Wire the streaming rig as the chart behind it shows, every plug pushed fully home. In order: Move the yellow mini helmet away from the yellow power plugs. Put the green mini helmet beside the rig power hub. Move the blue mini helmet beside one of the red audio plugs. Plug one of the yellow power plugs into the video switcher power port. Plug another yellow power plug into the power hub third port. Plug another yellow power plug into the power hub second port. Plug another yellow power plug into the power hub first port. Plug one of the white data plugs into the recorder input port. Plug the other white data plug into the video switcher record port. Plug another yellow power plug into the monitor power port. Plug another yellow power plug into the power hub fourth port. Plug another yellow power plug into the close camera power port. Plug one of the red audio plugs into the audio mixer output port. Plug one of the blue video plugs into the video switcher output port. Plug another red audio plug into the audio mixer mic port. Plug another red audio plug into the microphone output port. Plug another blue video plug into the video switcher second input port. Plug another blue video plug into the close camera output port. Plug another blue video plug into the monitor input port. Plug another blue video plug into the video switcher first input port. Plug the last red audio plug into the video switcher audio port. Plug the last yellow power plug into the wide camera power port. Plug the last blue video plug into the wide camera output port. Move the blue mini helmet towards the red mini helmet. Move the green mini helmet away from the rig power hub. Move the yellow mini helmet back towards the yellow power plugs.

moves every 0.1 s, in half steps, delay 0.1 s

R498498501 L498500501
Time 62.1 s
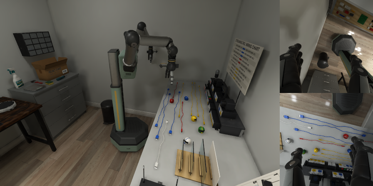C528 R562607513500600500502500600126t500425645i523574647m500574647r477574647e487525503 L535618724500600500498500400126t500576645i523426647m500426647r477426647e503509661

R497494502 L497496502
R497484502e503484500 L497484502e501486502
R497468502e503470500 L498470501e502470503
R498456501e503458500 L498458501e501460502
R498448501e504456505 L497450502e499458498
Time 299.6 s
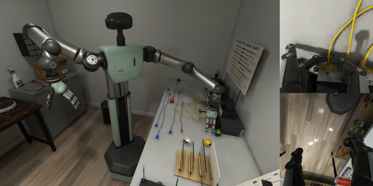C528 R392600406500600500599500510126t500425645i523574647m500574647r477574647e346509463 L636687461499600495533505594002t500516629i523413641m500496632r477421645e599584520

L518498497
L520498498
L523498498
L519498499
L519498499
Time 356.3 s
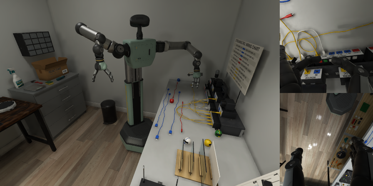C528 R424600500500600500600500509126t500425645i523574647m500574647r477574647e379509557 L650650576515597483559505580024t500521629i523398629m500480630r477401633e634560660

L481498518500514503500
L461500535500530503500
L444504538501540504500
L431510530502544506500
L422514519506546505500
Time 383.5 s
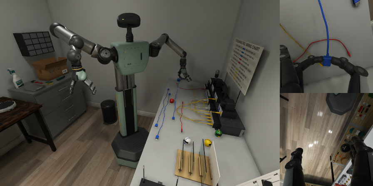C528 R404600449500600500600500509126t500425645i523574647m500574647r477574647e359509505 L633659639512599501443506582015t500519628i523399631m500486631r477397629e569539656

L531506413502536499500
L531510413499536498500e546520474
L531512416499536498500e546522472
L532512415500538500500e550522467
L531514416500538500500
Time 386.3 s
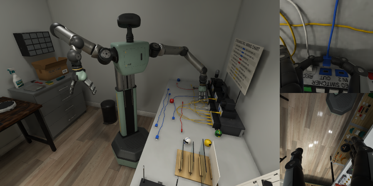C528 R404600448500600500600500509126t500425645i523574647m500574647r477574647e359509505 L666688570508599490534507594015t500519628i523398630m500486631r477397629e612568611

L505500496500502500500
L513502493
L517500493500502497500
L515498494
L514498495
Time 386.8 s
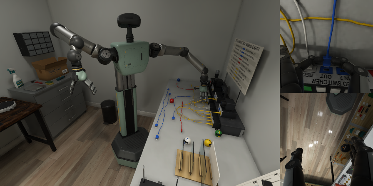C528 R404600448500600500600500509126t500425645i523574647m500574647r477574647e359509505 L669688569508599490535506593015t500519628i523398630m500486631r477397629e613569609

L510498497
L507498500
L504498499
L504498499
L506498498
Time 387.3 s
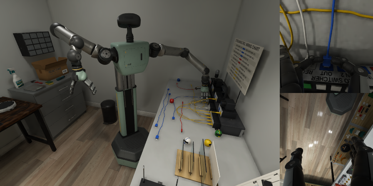C528 R404600448500600500600500509126t500425645i523574647m500574647r477574647e359509505 L672688568508599490535506593015t500519628i523398630m500486631r477397629e613571606

L508498497
L509498496
L511498495
L514498492
L516498491r500498498
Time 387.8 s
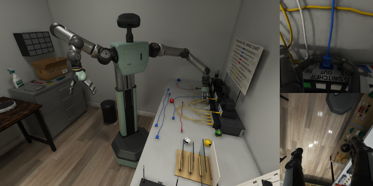C528 R404600448500600500600500509126t500425645i523574647m500574647r477574647e359509505 L673688568508599491536506593015t500519628i523398630m500486631r477397629e614571605

L519500492r500497496e506500478
L522500489e505502476
L523498488r500496496
L523500488
L521500488
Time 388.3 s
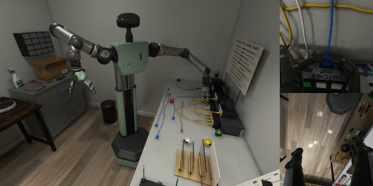C528 R403600448500600500600500509126t500425645i523574647m500574647r477574647e359509505 L673688568508599491537506593015t500519628i523398630m500486631r477397629e614572603

L515498489
L511498492498492501500
L510498493
hold
hold
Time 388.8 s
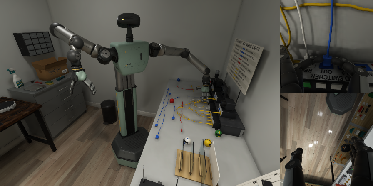C528 R403600448500600500600500509126t500425645i523574647m500574647r477574647e359509505 L674689568508599490538506592015t500519628i523398629m500486631r477396628e614571603

L506498495500496500500t500499501m500500499r500501501
L502498499498498501500t500501501m500494500
L496500501492496503500t500501501m500493499
L488502501486492508500m500494499r500501501
L484500504481490508500
L482500506483492507500i500499499m500499500r500501500
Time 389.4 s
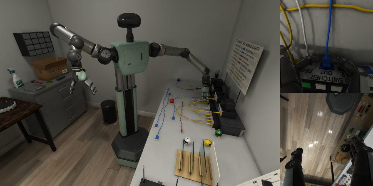C528 R404600448500600500600500509126t500425645i523574647m500574647r477574647e359509505 L673689567506599485536512592022t500520629i523398630m500481630r477397629e614571605

L486498505489496505500m500502500r500500499
L493498500m500502501r500499499
hold
hold
Lm500501500
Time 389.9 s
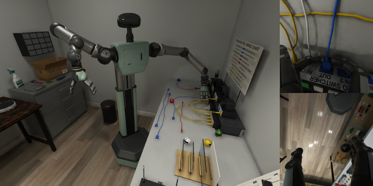C528 R404600448500600500600500509126t500425645i523574647m500574647r477574647e359509505 L670689568503597477532521592022t500521629i523398630m500481631r477397629e613570608

hold
L498498504
L497500502
hold
hold
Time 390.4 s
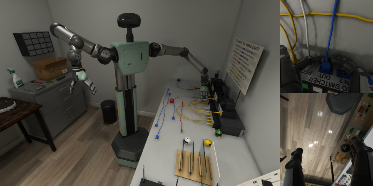C528 R404600448500600500600500509126t500425645i523574647m500574647r477574647e359509505 L670690568503597477532521592022t500521629i523398630m500481631r477397629e613570609

hold
Lt500497500i500499499m500504500
Lt500495500m500505500
Lm500505500
Lt500499500m500505500
Lt500499498i500499499m500504497r500502501
Lt500495496i500502502m500509494r500505505
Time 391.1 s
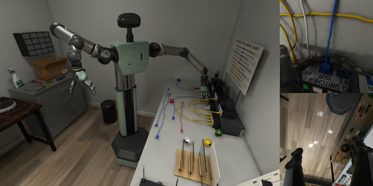C528 R404600448500600500600500509126t500425645i523574647m500574647r477574647e359509505 L670690568503597477532521592013t500517630i523399631m500486631r477397629e613570608

Lt500496496i500506505m500506495r500506505
Lt500494497i500508506m500506497r500506505
Li500508506m500505499r500506505
Li500507505r500506505
L502496499t500494498i500507504m500507497r500507505
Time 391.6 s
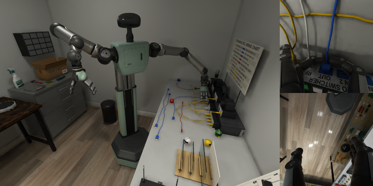C528 R404600448500600500600500509126t500425645i523574647m500574647r477574647e359509505 L670690568503597477532521592006t500515627i523407637m500491628r477404635e613570609

L508498497t500494498i500506504m500508497r500506504
L511498495t500494498i500505503m500507497
L514498492t500495499i500505503m500506498r500505503
L516498488i500503502m500505498r500505503
L521498488t500496499i500503501m500504499r500505503
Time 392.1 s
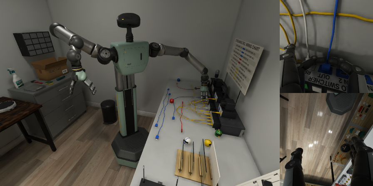C528 R404600448500600500600500509126t500425645i523574647m500574647r477574647e359509505 L670690568502597477532521592002t500513627i523415642m500493628r477411640e613571607

L522498486t500497500i500501500m500503500
Lt500498500i500498499m500502500r500502501
L520498490i500497498m500501500r500500499
L514500492i500495497r500498498
L513500493t500498500i500494496m500501500r500496497
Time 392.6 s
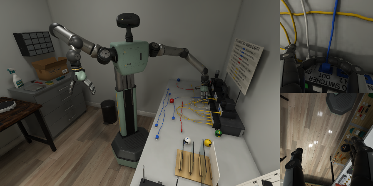C528 R403600448500600500600500509126t500425645i523574647m500574647r477574647e359509505 L671689568502597477532521592003t500513628i523415642m500492630r477413641e613571606

Lt500499500i500492495r500495497
Li500492495m500501500r500494496
Li500493495r500494496
Lr500495496
L513498493t500500501i500497497m500499500r500496497
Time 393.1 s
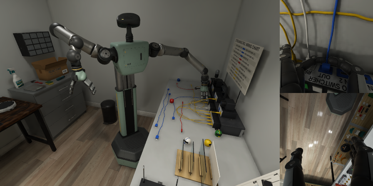C528 R403600448500600500600500509126t500425645i523574647m500574647r477574647e359509505 L671690568503597477532521593003t500513628i523406636m500492630r477407636e613571607

L506498498500500500500t500504501i500496497m500495501r500495497
L504498499t500507501i500494495m500490501r500494496
Lt500509501i500494495m500489501r500495496
L503498500t500509501m500490500
L501498502t500508501m500495500
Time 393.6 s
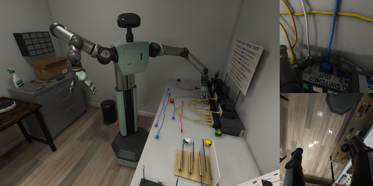C528 R404600448500600500600500509126t500425645i523574647m500574647r477574647e359509505 L671689568503597477531521593015t500517628i523399631m500484631r477398630e613570608

L492484503m500499500r500498498
L486460505t500501500
L471438511t500499500
L450432516t500498500
L437428518498504501500
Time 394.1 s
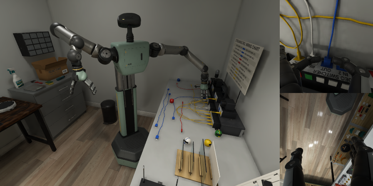C528 R404600448500600500600500509126t500425645i523574647m500574647r477574647e359509505 L668682569503597477532521593025t500523629i523397629m500480631r477399631e611565614

L432422512497508500500
L440420499493512497500
L452416481488516497500e459468556
L458424459489520498500
L456444436494522499500
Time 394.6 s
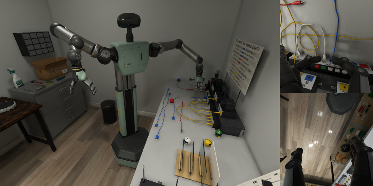C528 R404600448500600500600500509126t500425645i523574647m500574647r477574647e359509505 L653660570503596472540524588024t500522629i523397629m500480631r477399631e600551632

L452466419500524500500
L450484413506526501500
L447494410510526503500
L446498411510528503500
L446498411510528500500
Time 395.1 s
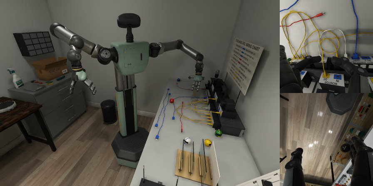C528 R404600448500600500600500509126t500425645i523574647m500574647r477574647e359509505 L639652549497596474560523577024t500522629i523397629m500480631r477399631e604554627

L447498413509528499500
L444498412509530499500
L444498412510530500500
L446498411510528500500e528532401
L446498411507528500500e522520398
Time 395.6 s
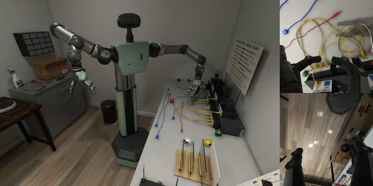C528 R404600448500600500600500509126t500425645i523574647m500574647r477574647e359509505 L624652525492598484579516559024t500522629i523397629m500480631r477399631e614564606

L446500411504530499500e517508397
L445500414503530498500e511494396
L444498412503528498500e505484393
L444498412503528498500e498474388
L445498414502528499500e493466387
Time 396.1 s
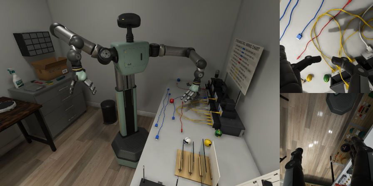C528 R404600448500600500600500509126t500425645i523574647m500574647r477574647e359509505 L609652500490599492593512536024t500522629i523397629m500480631r477399631e618565578

L447496413500528497500e485460390
Re499500496 L447498413500528497500e471458388
L447498413500530497500e462470389
L447500413500530497500
L446506415502528496500
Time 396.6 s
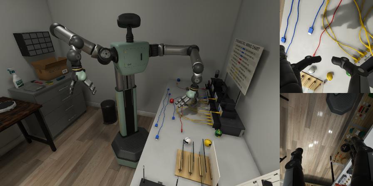C528 R404600448500600500600500509126t500425645i523574647m500574647r477574647e359509505 L594651476491600497599509509024t500522629i523397629m500480631r477399631e612555547

L450520420502528496500
L453542428500530497500
L462564441500530497500
L472580458500528497500
L484584474499522498500
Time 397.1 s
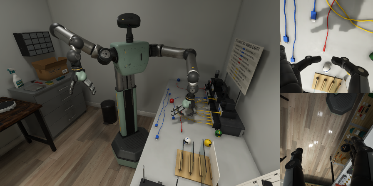C528 R403600448500600500600500509126t500425645i523574647m500574647r477574647e359509505 L581661454494600501598507481024t500522629i523397629m500480631r477399631e597560522

L492578486498514497500
L495566494
L496550495
L498530497
L498512501
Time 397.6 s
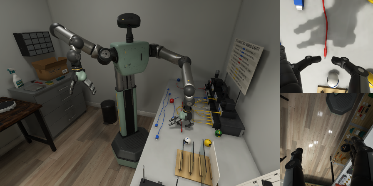C528 R404600448500600500600500509126t500425645i523574647m500574647r477574647e359509506 L578681449495600502595505470024t500522629i523397629m500480631r477399631e587572514

hold
hold
L500498503
hold
L498506504
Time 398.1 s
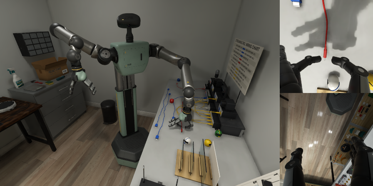C528 R404600448500600500600500509126t500425645i523574647m500574647r477574647e359509506 L578682449495600502595505470024t500522629i523397629m500480631r477399631e586573513

L496516508
L495526511
L495530511
L496528508
L499522506
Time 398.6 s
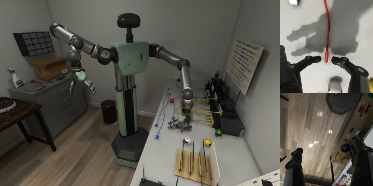C528 R404600448500600500600500509126t500425645i523574647m500574647r477574647e359509506 L577688450495600502595505470024t500522629i523397629m500480631r477399631e585576513

L501514504
hold
hold
Lt500500501m500502500r500498498
Lt500496501m500505500
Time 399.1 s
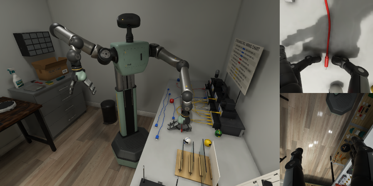C528 R403600448500600500600500509126t500425645i523574647m500574647r477574647e359509506 L576691451496600501595505471023t500521628i523397629m500480631r477399631e584579513

hold
Lm500505500
Lt500497500m500505500
Lt500497500m500505500
Lt500497500m500505500
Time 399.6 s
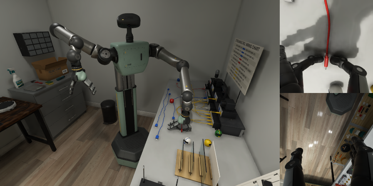C528 R404600448500600500600500509126t500425645i523574647m500574647r477574647e359509505 L577691450496600501595505471013t500517629i523397629m500487631r477400631e584578513

Lt500497500m500505500
Lt500496501m500505500
Lm500501500
Lt500493496i500503502m500512492r500499499
Lt500486490i500506505m500524480r500502502
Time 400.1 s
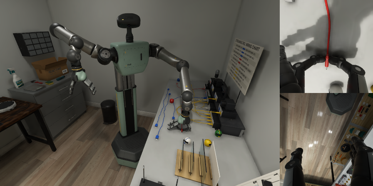C528 R403600448500600500600500509126t500425645i523574647m500574647r477574647e359509506 L577691450496600501595505471005t500514629i523397629m500491631r477400631e584578513

L500500503t500480484i500506505m500531470r500505504
L500492503t500481486i500506505m500530473r500507505
L500482503t500480486i500506505m500531472r500507505
L501474502i500507505r500507505
L501468502i500507504r500507504
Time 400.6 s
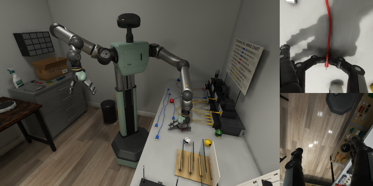C528 R404600448500600500600500509126t500425645i523574647m500574647r477574647e359509506 L576689451495600501595505470001t500512627i523406636m500493630r477408637e585578513

L500462503i500507504r500507504
L500462503i500507504r500506503
L500474503i500507504r500506503
Li500507504r500506503
Li500507503r500506503
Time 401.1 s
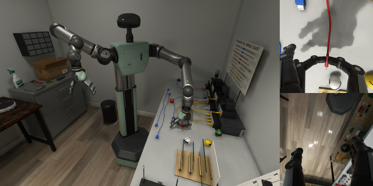C528 R404600448500600500600500509126t500425645i523574647m500574647r477574647e359509506 L576681451496600501595505470001t500512628i523416642m500493630r477417643e588572515

hold
hold
hold
L502498503
L504498505
hold
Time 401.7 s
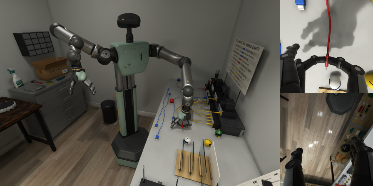C528 R404600448500600500600500509126t500425645i523574647m500574647r477574647e359509506 L577681451495600501595505470001t500512628i523422645m500493630r477422645e588572515

hold
hold
L496472495500498500500
L496442488501496502500
L496418484500492503500
L494406482500488503500
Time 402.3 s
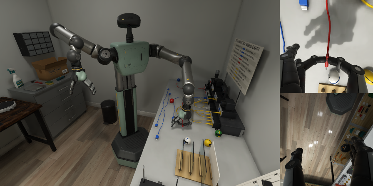C528 R404600448500600500600500509126t500425645i523574647m500574647r477574647e359509506 L576675449495600502596505472001t500512628i523422645m500493630r477422645e588569514

L493398480501484504500
L493396480501484504500e492436489
L494396482501484504500e485422489
L494394485501484504500e486420495
L496392488501482504500e484424499
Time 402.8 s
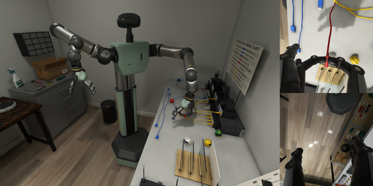C528 R404600448500600500600500509126t500425645i523574647m500574647r477574647e359509505 L575648443492600501599508485001t500512628i523422645m500493630r477422645e588552514

L499392491499482506500e484426502
L499392496499484506500e485430506
L499392498499484506500e481430508
L497392500499484506500e481434511
L497392500498484504500e481436514
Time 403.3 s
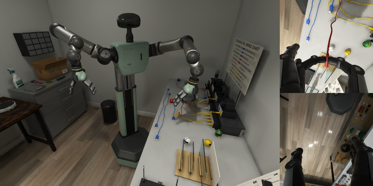C528 R404600448500600500600500509126t500425645i523574647m500574647r477574647e359509505 L574619441487599499599513501001t500512628i523422645m500493630r477422645e585532516

L500394503495484504500e484438519
L504402512495484504500e489442525
L510420527498486504500e498448536
L513442535498490504500e510462537
L510470525
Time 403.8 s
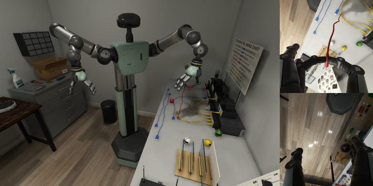C528 R403600448500600500600500509126t500425645i523574647m500574647r477574647e359509505 L574592443485599494597516516001t500512628i523422645m500493630r477422645e583514524

L504490512
L500498503
hold
hold
hold
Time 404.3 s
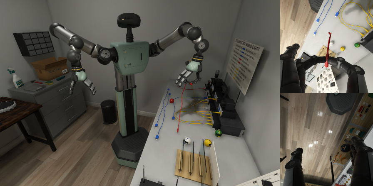C528 R404600448500600500600500509126t500425645i523574647m500574647r477574647e359509505 L576588445484598493597517517001t500512628i523422645m500493630r477422645e585512528

L502498506
hold
hold
L501498504
hold
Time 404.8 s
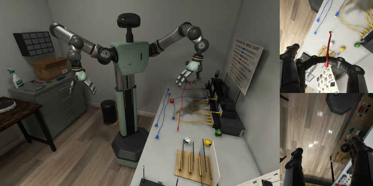C528 R404600448500600500600500509126t500425645i523574647m500574647r477574647e359509505 L576588445484598493597517517001t500512628i523422645m500493630r477422645e585512528

L501498504
hold
hold
B496504500
B489513500
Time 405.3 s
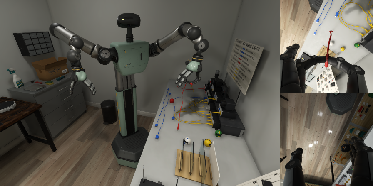C528 R404600448500600500600500509126t500425645i523574647m500574647r477574647e358509505 L576588446484598493597517517001t500512628i523422645m500493630r477422645e585512528

B480523500
B471532500
B464540501
B461544501
B460545500
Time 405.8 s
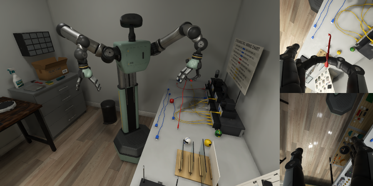C528 R409600465500600500600500509126t500425645i523574647m500574647r477574647e364509524 L582588463484598493597517517001t500512628i523422645m500493630r477422645e592512547

B462543500
B466539500
B471533500
B477525500
B487515500
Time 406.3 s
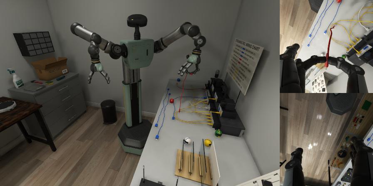C528 R419600494500600500600500509126t500425645i523574647m500574647r477574647e374509551 L592588492484598493597517517001t500512628i523422645m500493630r477422645e600512574

hold
hold
hold
hold
hold
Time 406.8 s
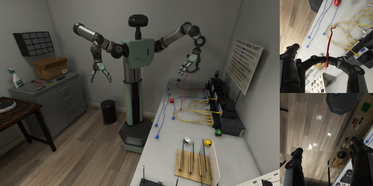C528 R421600498500600500600500509126t500425645i523574647m500574647r477574647e376509555 L593589496484598493597517517001t500512628i523422645m500493630r477422645e602512578

hold
hold
L501500502
hold
hold
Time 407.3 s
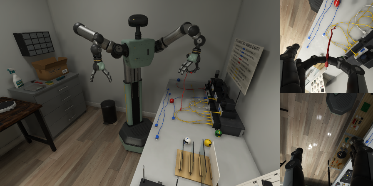C528 R421600499500600500600500509126t500425645i523574647m500574647r477574647e376509556 L593588497484598493597517517001t500512628i523422645m500493630r477422645e602512579

hold
hold
L512498533501496502500
L523502560501490504500
L533504580501488504500
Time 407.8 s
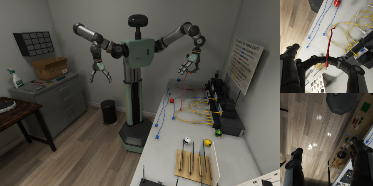C528 R421600498500600500600500509126t500425645i523574647m500574647r477574647e376509556 L594588499484598493597517519001t500512628i523422645m500493630r477422645e604512581

L537506592502486506500
L537508596502484506500
L538510598501484504500e546506595
L537518599501484504500e537502599
L537526599501484504500e537518599
